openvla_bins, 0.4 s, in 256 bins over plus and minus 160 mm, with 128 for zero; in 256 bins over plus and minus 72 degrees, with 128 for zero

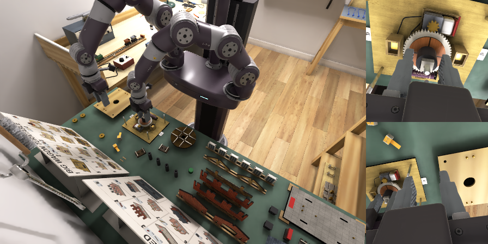R -358 -94 807, -1 64 77, -82 -45 36, 35. L -194 -25 903, -1 64 77, -82 -44 36, 37. Base. Camera 1508, 1 -64 -77

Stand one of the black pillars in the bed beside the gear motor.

128 128 128 128 128 128 95 145 118 82 128 128 128 101 128 128 128
